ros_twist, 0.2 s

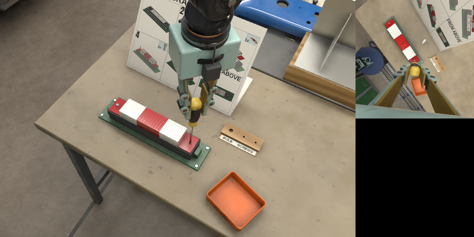R 720 -327 238, 0 0 -100, 75 -67 0, 30. Camera 286 -509 890, 49 26 -83, 51 -86 3

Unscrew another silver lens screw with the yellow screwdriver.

twist: {linear: {x: -0.001, y: -0.003, z: 0.000}, angular: {x: 0.00, y: 0.02, z: 1.55}}
gripper: {position: 0.022}
